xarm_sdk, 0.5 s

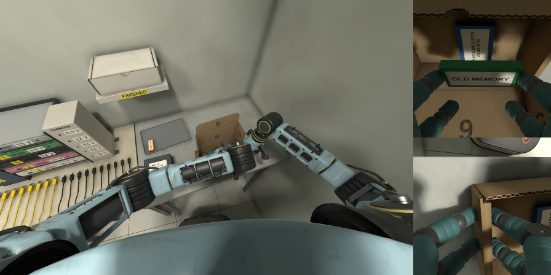R 408 -225 850, -4 21 -98, -20 96 21, 5, tips 19 -11 131, 19 10 132, -19 12 131, -19 -9 131. L 393 -96 911, 49 15 -86, -27 96 2, 71, tips 18 42 131, 19 -45 131, -19 -34 131, -19 34 131. Base. Head -7 57. Camera 122 -12 1479, 53 -6 -84, -12 -99 0
right.set_servo_cartesian([408.1, -225.1, 850.1, 167.9, 0.4, -168.0])
right.set_gripper_position(38)
right.move_thumb(18.8, -10.8, 131.3)
right.move_index(18.6, 10.4, 131.6)
right.move_middle(-18.6, 12.3, 131.0)
right.move_ring(-18.6, -8.8, 130.6)
left.set_servo_cartesian([392.9, -95.6, 911.4, 178.8, 31.1, -165.1])
left.set_gripper_position(542)
left.move_thumb(18.3, 41.9, 130.9)
left.move_index(18.6, -45.5, 130.9)
left.move_middle(-18.6, -34.0, 130.6)
left.move_ring(-18.6, 34.3, 130.8)
base.move(0.0, 0.0, 0.0)
head.move(-6.7, 57.4)

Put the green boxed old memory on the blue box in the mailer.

right.set_servo_cartesian([408.4, -224.4, 850.2, 167.8, 0.4, -168.0])
right.set_gripper_position(0)
right.move_thumb(18.8, -3.8, 128.9)
right.move_index(18.6, -4.4, 124.8)
right.move_middle(-18.6, -2.6, 124.2)
right.move_ring(-18.6, 4.2, 124.6)
left.set_servo_cartesian([428.7, -93.5, 843.1, 180.0, 29.0, -164.9])
left.set_gripper_position(420)
left.move_thumb(18.3, 30.4, 129.9)
left.move_index(18.6, -26.6, 129.9)
left.move_middle(-18.6, -25.5, 129.6)
left.move_ring(-18.6, 25.8, 129.9)
